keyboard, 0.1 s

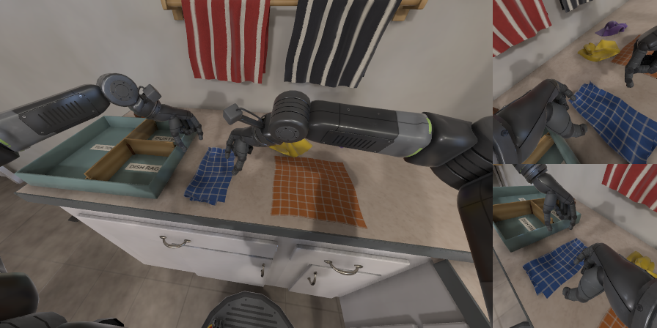R -44 320 340, -38 91 -14, -35 0 94, 36, tips 15 11 124, 15 81 125, 6 43 74, -10 40 66, -21 39 59. L -177 319 439, 26 95 -17, -53 -1 -85, 38, tips 15 -10 125, 15 -81 126, 6 -43 75, -10 -40 66, -22 -39 60. Base. Head 8 42. Camera 431, 0 69 72, 100 0 0

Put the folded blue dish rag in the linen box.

R> f1 w5 e3 j1 x6 thumb 0 -2 0 L> f1 s4 q3 l1 x4 thumb 0 -1 0
